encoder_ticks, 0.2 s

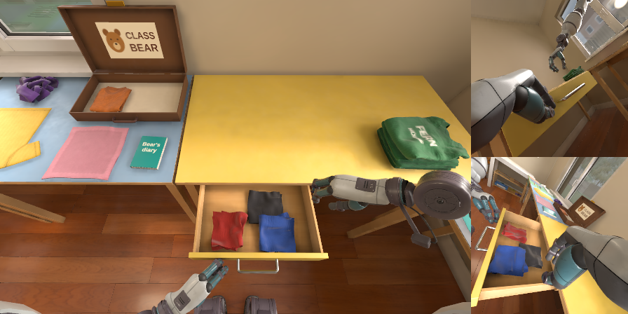R joints 41 93 -58 135 89 -15 -36, 395 -273 835, 8 15 -98, 46 87 17, 30, tips 21 33 153, 30 83 154, 6 83 155. L joints 6 56 -67 116 -131 -42 141, 221 48 678, 54 -58 -61, -42 45 -79, 0, tips 21 -51 153, 30 -65 155, 6 -63 154. Torso joints 466. Base. Head 0 58. Camera 192 0 1410, 53 0 -85, 0 -100 0
2515,3106,1392,3587,3065,1872,1643,30,21,33,153,30,83,154,6,83,155,2115,2683,1291,3371,562,1575,3648,0,21,-51,153,30,-65,155,6,-63,154,466,0,0,2048,2049,2708

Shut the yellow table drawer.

2515,3105,1392,3586,3065,1871,1643,30,21,32,154,30,84,155,6,84,155,2128,2683,1295,3371,571,1586,3654,0,21,-52,151,30,-63,155,5,-63,154,466,0,0,2048,2049,2707
